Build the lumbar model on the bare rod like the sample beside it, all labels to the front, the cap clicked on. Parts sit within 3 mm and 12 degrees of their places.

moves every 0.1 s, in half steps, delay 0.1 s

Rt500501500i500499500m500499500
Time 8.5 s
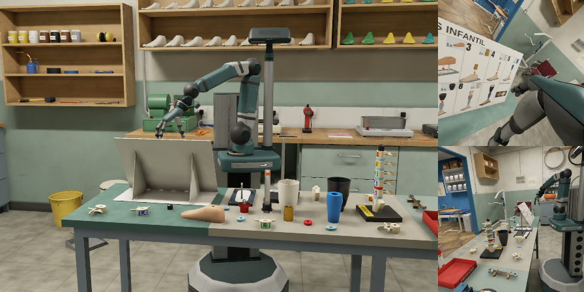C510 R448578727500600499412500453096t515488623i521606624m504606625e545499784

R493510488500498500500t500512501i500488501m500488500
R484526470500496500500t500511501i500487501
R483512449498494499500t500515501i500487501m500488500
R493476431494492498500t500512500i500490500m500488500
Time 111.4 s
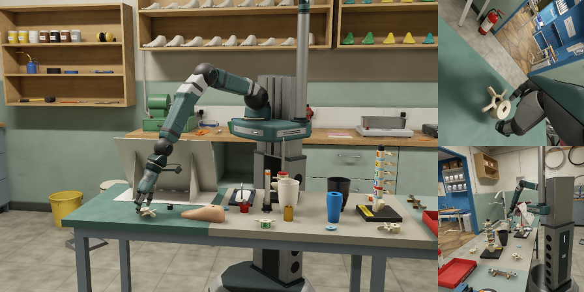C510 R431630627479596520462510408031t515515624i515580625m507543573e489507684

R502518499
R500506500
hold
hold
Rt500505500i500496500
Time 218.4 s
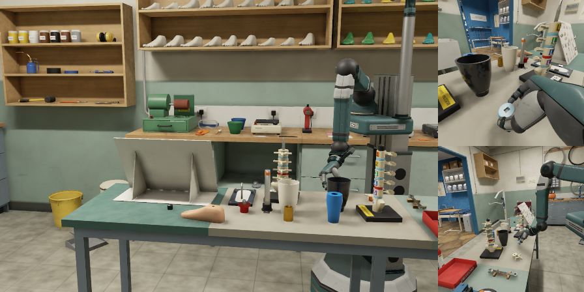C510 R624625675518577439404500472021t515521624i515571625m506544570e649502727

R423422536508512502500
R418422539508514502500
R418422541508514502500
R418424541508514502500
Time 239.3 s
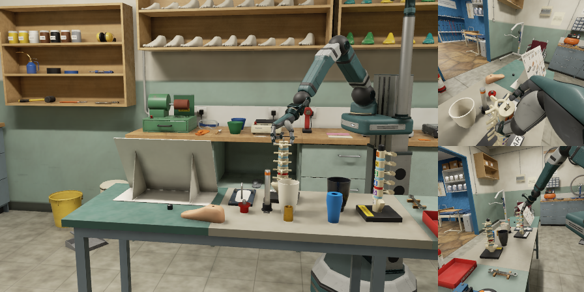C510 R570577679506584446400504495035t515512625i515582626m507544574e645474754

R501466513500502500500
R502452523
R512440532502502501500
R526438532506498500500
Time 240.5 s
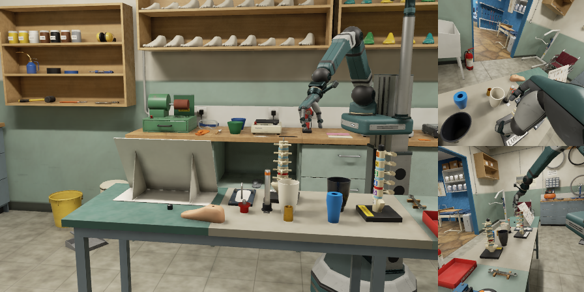C510 R601558665521594472410508457035t515512625i515582626m507544574e661464755

R578498437513464504500
R559498452509474505500
R532500474503486503500
hold
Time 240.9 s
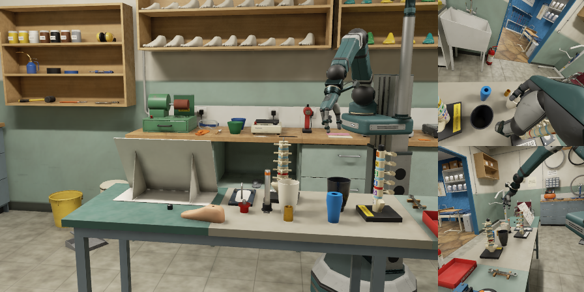C510 R617558652523597489424510436035t515512625i515582626m507544574e665467748

R504498499500500500500
hold
hold
R500500500500500500500
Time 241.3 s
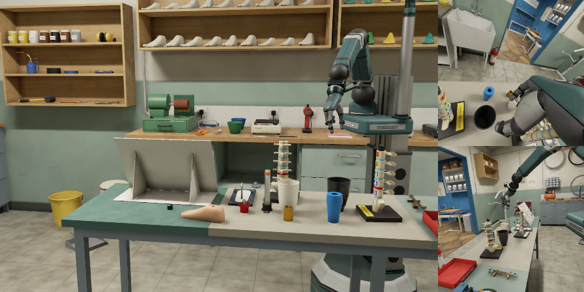C510 R618558651522597490425510435035t515512625i515582626m507544574e665467747

B502500499
B507500498
B512500497
B516500496
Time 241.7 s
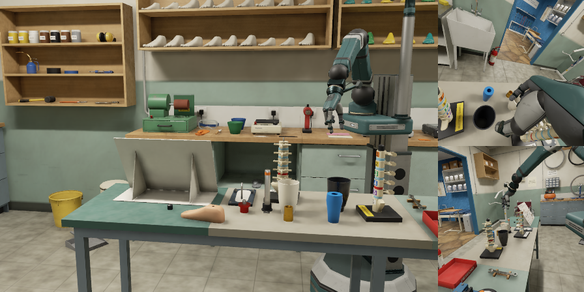C510 R616558651522597490425510435035t515512625i515582626m507544574e662467747

R498500499 B521500494
B526500493
B530500491
B534500490
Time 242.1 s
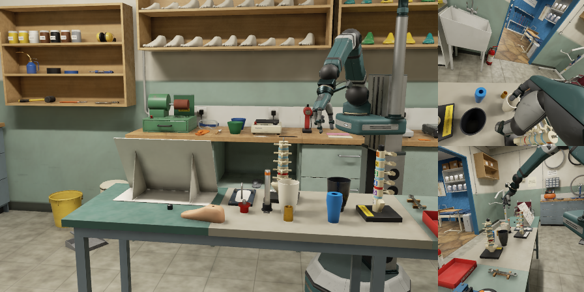C510 R606558651522597489424510436035t515512625i515582626m507544574e654467747

B539500489
B543499488
B546499487
B550499488
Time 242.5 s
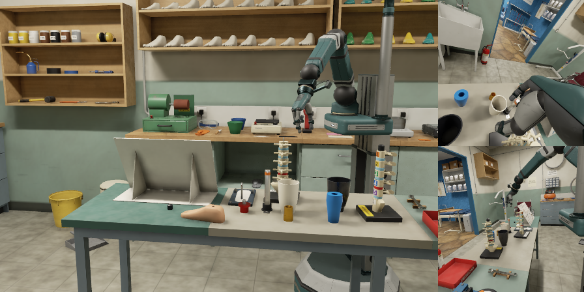C510 R584558653522597488422510439035t515512625i515582626m507544574e636467747

B554499487
B557499485
B559499485
B562499484
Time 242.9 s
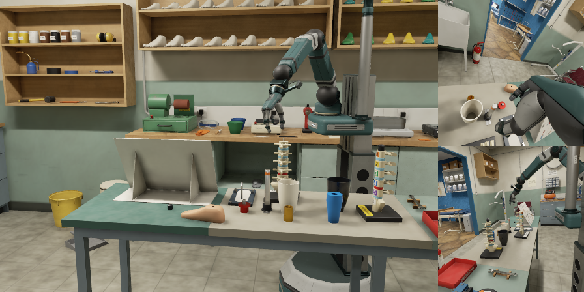C510 R551558657521597487419510442035t515512625i515582626m507544574e604467749

B565499483
B568499482
B569499481
B571499481
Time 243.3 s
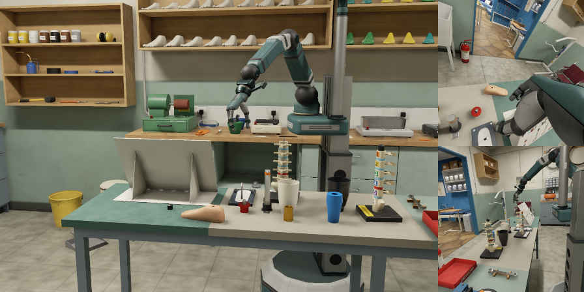C510 R520558662521597486416510446035t515512625i515582626m507544574e580467751

R499498502 B572499480
B573498480
B574498480
B575499481
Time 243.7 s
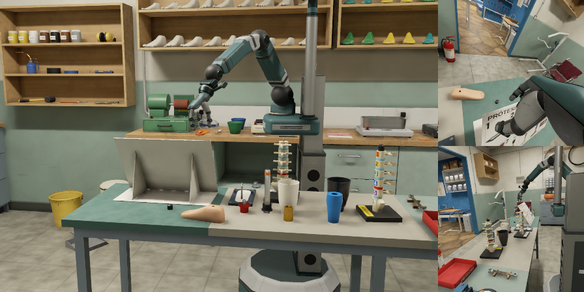C510 R475558673520597485413510452035t515512625i515582626m507544574e538467758

R502500501 B574499481
R500500500 B574498480
B574498480
B573499482
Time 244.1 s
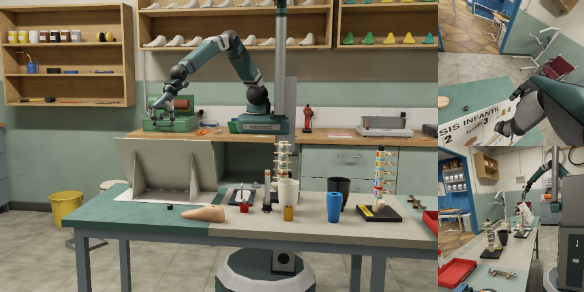C510 R441558683519597484410510457035t515512625i515582626m507544574e512467764

R502500501 B572499482
B570498480
R499500502 B569498481
R499500502 B567499484
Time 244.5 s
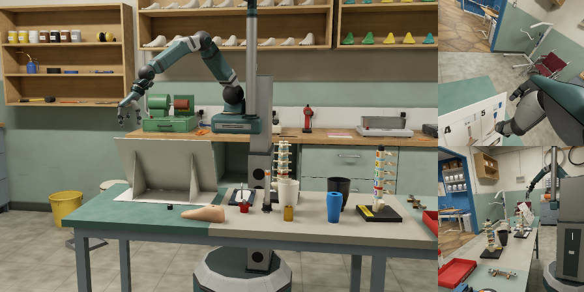C510 R403558697518597483408510463035t515512625i515582626m507544574e479467773

B565499485
B562499483
B559499484
B556499485
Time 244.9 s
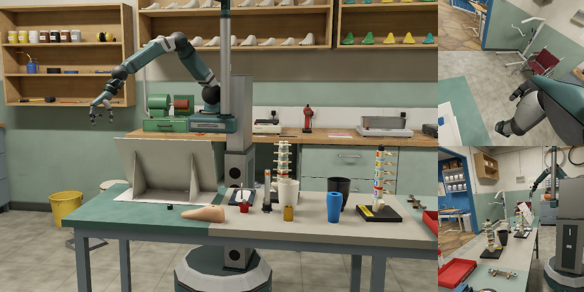C510 R369558711517597482406510467035t515512625i515582626m507544574e449467783

B553499486
B549499487
B546499488
B542499489
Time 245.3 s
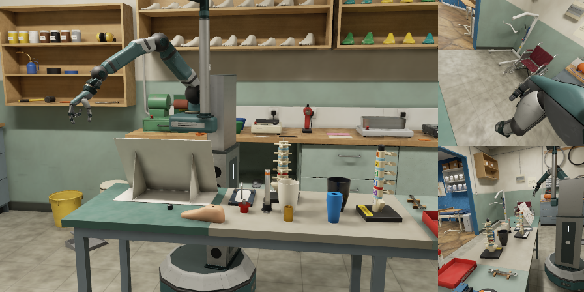C510 R339558726516597481405510472035t515512625i515582626m507544574e420467795

B538499491
B534499492
B529499494
B524500495
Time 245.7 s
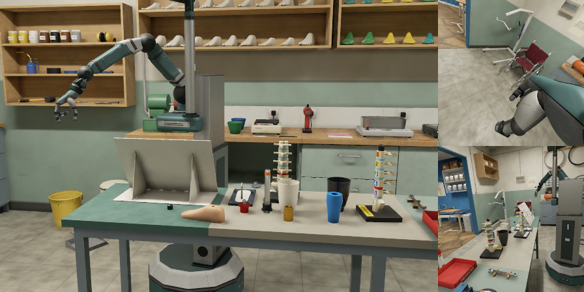C510 R321558736516597481404510475035t515512625i515582626m507544574e405467802

B520500496
B516500496
B511500496
B506500497
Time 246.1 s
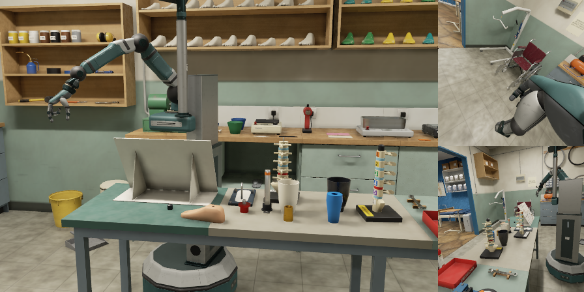C510 R313558740515597480403510476035t515512625i515582626m507544574e398467805

B503500498
B504500502
B508500508
B514500515
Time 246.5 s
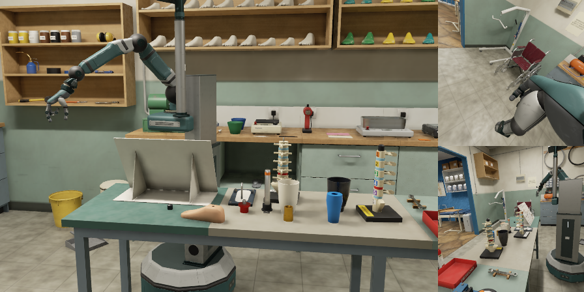C510 R312558740515597481403510476035t515512625i515582626m507544574e397467805

B519500521
B524500528
R501500498 B528501534
B533501539
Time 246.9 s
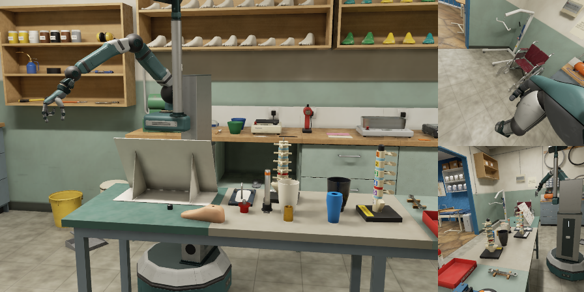C510 R309558736516597481405510471035t515512625i515582626m507544574e391467805

B538501543
B542502548
B546502553
B550503556
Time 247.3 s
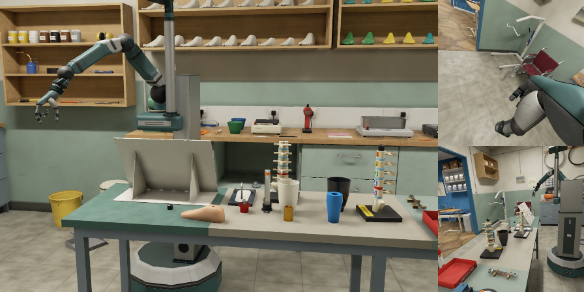C510 R306558723519597483409510459035t515512625i515582626m507544574e380467802

B554503561
B558504564
R501500498 B561504566
B563504569
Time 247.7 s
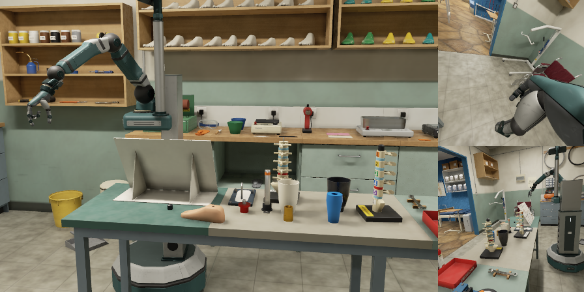C510 R306558702521597488420510442035t515512625i515582626m507544574e359467792

B565505571
B568505574
B570506575
B571506576
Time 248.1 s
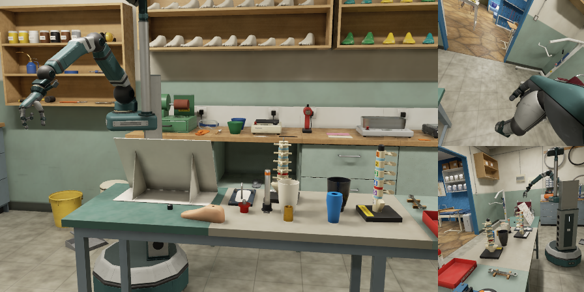C510 R310558679524597493434510425035t515512625i515582626m507544574e341467779

B572506576
B574506576
B574506578
B574506578
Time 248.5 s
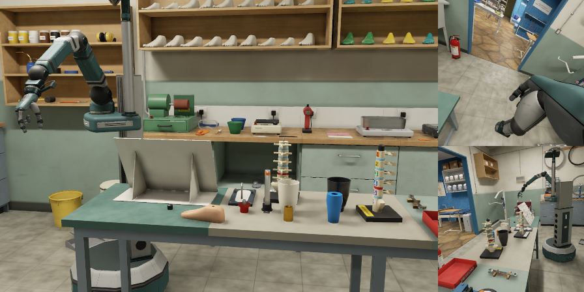C510 R319558656525597499454510412035t515512625i515582626m507544574e325467761

B574506578
B573506578
B572506577
B571506575
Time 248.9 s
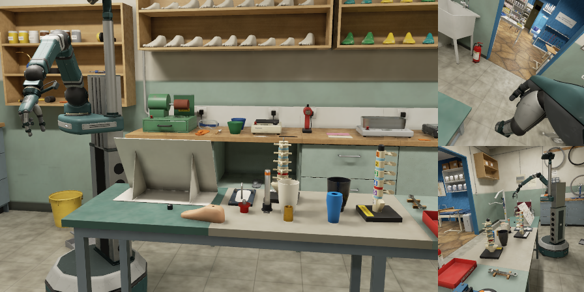C510 R334558636525597505477510403035t515512625i515582626m507544574e314467739

B569506572
B567505570
B565505568
B563505566
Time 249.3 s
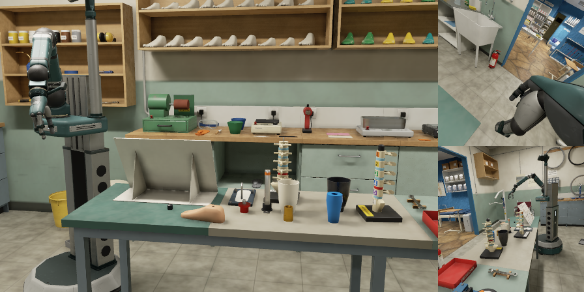C510 R349558622523597510497510401035t515512625i515582626m507544574e310467722

B560504562
B557504558
B553504555
B549503550
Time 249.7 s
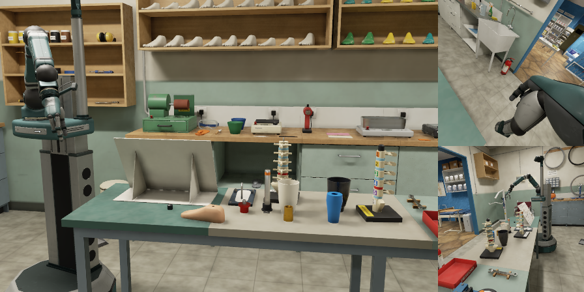C510 R368558612521597514518510402035t515512625i515582626m507544574e309467702

B545503544
R498500499 B541502540
B537502535
B533501530
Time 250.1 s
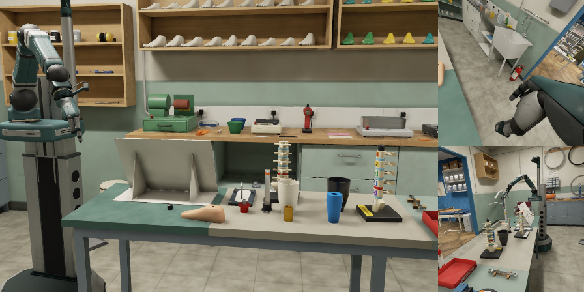C510 R383558607518597517533510406035t515512625i515582626m507544574e311467687

B528501525
B523501520
B518501516
R498498501 B513501510
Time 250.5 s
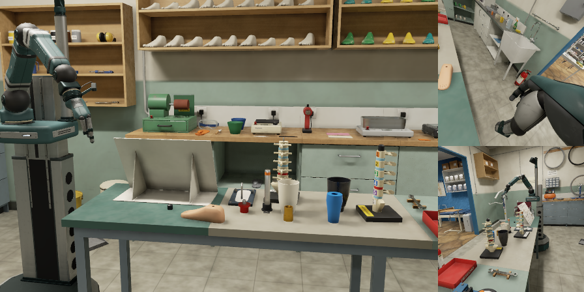C510 R393558604516597519542510410035t515512625i515582626m507544574e313467677

B508500506
B504500503
hold
hold
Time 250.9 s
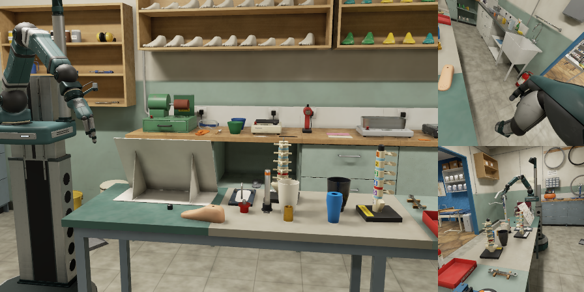C510 R394558603516597519543510410035t515512625i515582626m507544574e313467674

B500500500
Rt500498500i501503500m499500503
Rt500491501i502510501m499503520
Rt500483500i504517500m498524542
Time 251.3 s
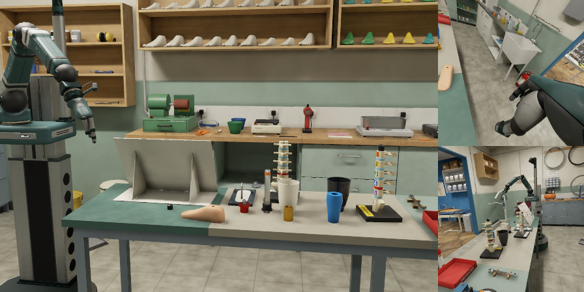C510 R394558602516597519543510410036t515512625i515582626m506543574e313467673

Rt500479498i505517499m498547545
Rt500484497i504515497m499559531
R500500500i503509498m500539511
Rm500520501
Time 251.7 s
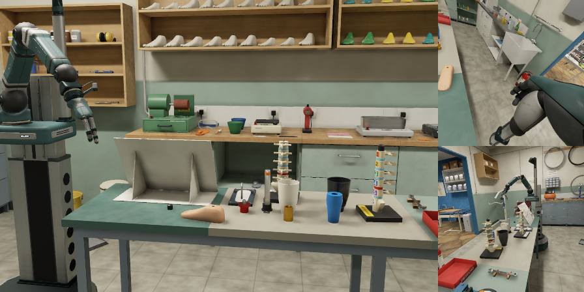C510 R394558603516597519543510410092t515490623i520603625m504593625e313467674

Rm500508500
Rt500499500
R501504502t500510502i500495501m500492500
R519522514500496500500t500519502i500488501m500488500
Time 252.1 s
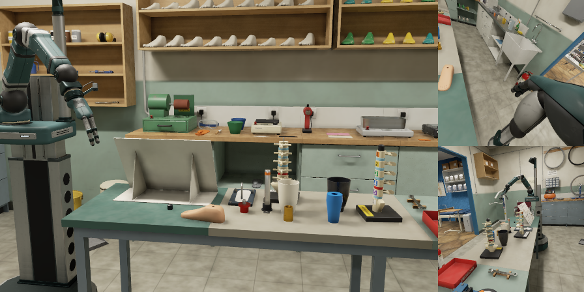C510 R394558603516597519543510410096t515488623i521606624m504605625e313467674

R540546528500492500500i500486501m500489500
R559568540500488500500t500512500i500488500m500488500
R570580547500486500500t500511500i500488500m500488500
R573584552500484500500t500514500i500488500m500488500
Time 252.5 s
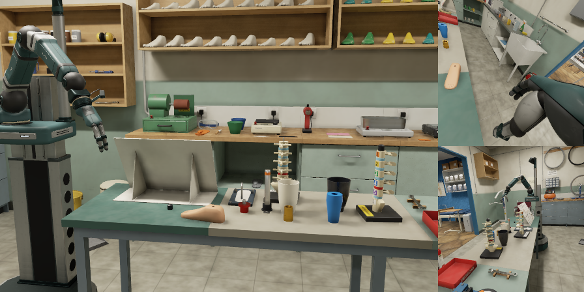C510 R402567608515597520548511413071t515506625i521592625m504592625e319472672

R574584552500484500500t500513500i500488500m500488500
R574584552501486498500i500488500m500488500
R574584552499486498500t501502500i500497500m500498500
R574584552499486498500t500501500i500496500m500496500
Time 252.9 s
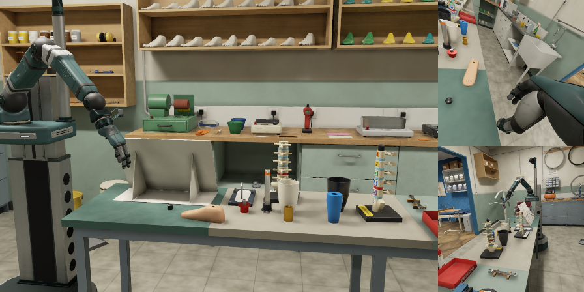C510 R418586619512597522558511419042t515520625i521577625m504577625e332484671

R574584552500486500500t500503499i500497499m500498499
R574584552500488500500t501511498i500491499m500494499
R573584552501488498500t500503500i500498500m500499500
R573582552499488498500t501508499i500495500m500497500
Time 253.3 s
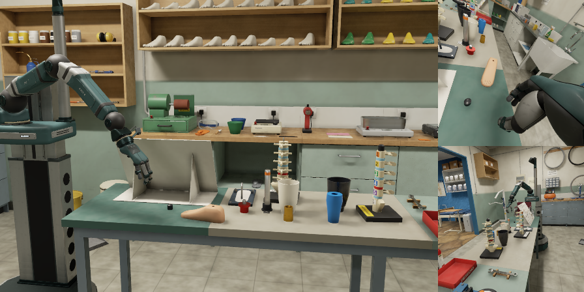C510 R436607632509597523567511426030t516526623i521570625m504572625e347506674

R573580552499488498500t499495501i500503501m500501501
R562570545501490498500
R548556535501492498500m500501500
R526530520
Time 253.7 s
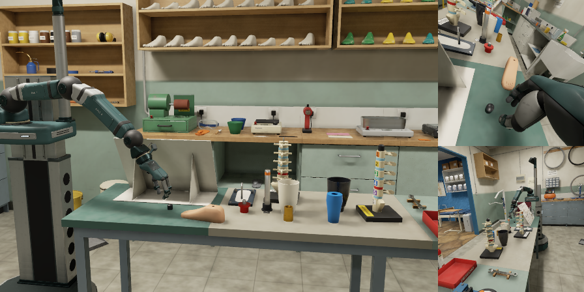C510 R450623642507597524573511432033t515523624i521572626m504572626e353527677

R508508509
R502498501t500499500
R500500500500500500500
hold
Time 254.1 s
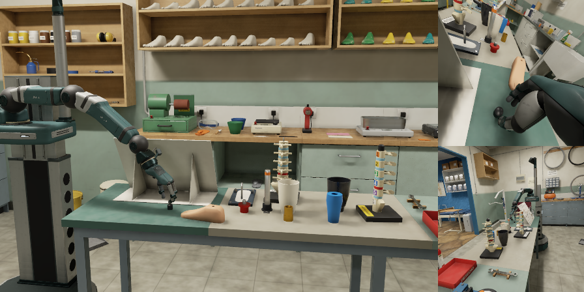C510 R452626644508597524574510433035t515522624i521572626m504572625e354529678

hold
hold
R507514504500498500500
R512530510
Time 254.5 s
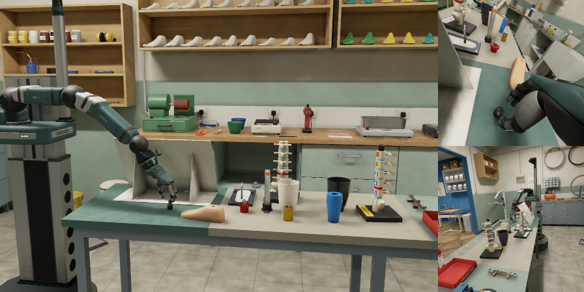C510 R453626644508597523574510433035t515522624i521572626m504572625e354529678

R508536509
R503532503
R500520500
hold
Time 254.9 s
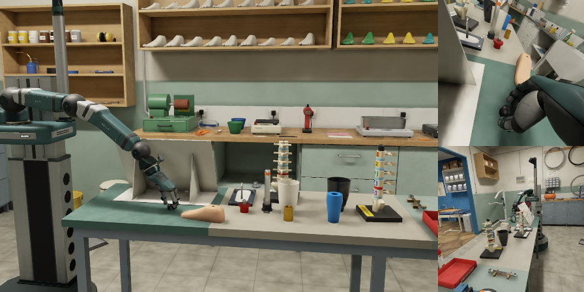C510 R454633645507597524574511434035t515522624i521572626m504572625e354538679

hold
R499498502
hold
Rt500505500i500494500m500495500
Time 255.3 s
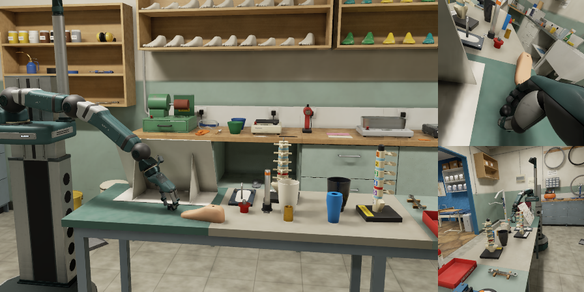C510 R454633645507597524574511434035t515522624i521572626m504572625e354538679

hold
Rt500505500i500494500
Rt500504500i500493500m500495500
Rt500504500i500494500m500495500
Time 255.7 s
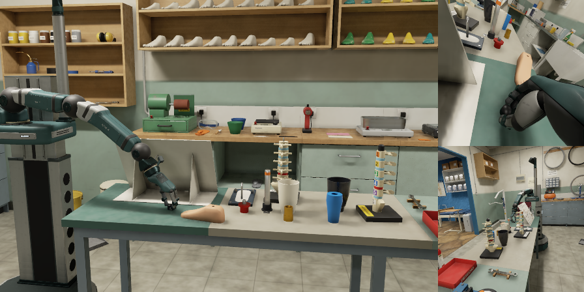C510 R454633645507597524574511434025t515526624i521566626m504567625e354538679

Rt500504500i500493499
Rt500504500i500493499m500495500
Rt500499500i500499499m500495500
Rm500495500
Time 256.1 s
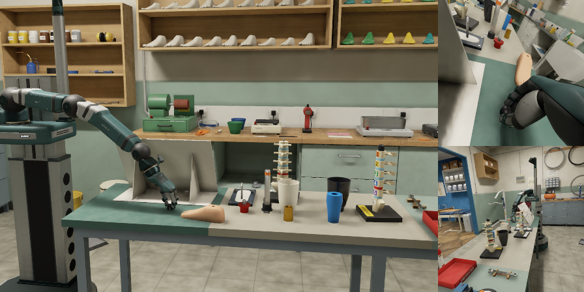C510 R454633645507597524574511434018t515528625i522561626m504561625e354538679

Rm500495500
Rm500495500
Rt501506499i500498500m500500499
Rt501511498i499496499m500500499
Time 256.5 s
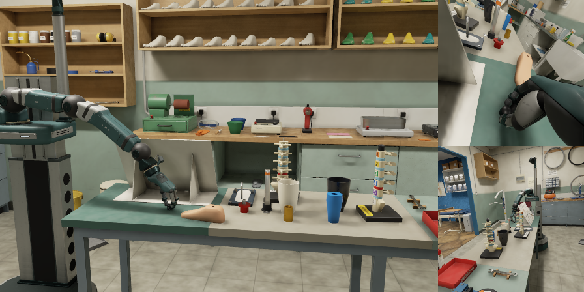C510 R454633645507597524574511434018t515526625i521561625m504557626e354538679

hold
R500496500i499495499m500497499
R500478500t500509498i500494498
R498454499i500493498
